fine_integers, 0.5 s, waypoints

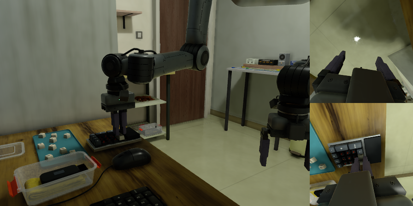R 262 -483 46, 0 0 -100, -71 71 0, 13. L 321 -10 20, 0 0 -100, 0 -100 0, 94. Base. Camera 910 -208 308, -94 -23 -24, -23 97 -1
26202,-48311,4589,12009,-28987,5,1274,32089,-1015,1953,-31413,-1,-1,9400,0,0,0

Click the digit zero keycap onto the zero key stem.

26230,-48315,4699,12020,-28987,-4,30,32067,-1044,1920,-31415,0,1,9400,-21,8,0
